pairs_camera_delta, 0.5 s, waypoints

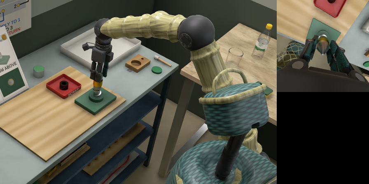R -173 -77 1820, -17 76 62, 45 -51 74, 38. Camera 1276, 16 -76 -63

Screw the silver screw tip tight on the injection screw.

position x=+0 y=-3 z=-3 rotation rx=+2.8 ry=-12.7 rz=-10.9 grip=+8
